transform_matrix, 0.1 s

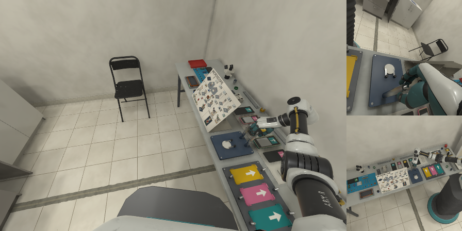R 507 -431 164, 0 -1 -100, 29 96 -1, 17, tips 15 31 124, 24 63 126, 6 63 126, -10 40 66, -21 39 59. Base. Camera 71 3 783, 65 7 -76, 10 -99 0
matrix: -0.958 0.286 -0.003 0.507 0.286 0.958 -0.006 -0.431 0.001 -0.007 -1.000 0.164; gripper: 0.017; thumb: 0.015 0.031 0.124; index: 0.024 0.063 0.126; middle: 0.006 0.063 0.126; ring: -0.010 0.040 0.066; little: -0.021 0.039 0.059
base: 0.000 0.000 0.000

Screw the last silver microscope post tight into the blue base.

matrix: -0.851 0.525 -0.006 0.505 0.525 0.851 -0.004 -0.432 0.003 -0.007 -1.000 0.165; gripper: 0.000; thumb: 0.015 0.036 0.124; index: 0.024 0.062 0.126; middle: 0.006 0.062 0.126; ring: -0.010 0.040 0.065
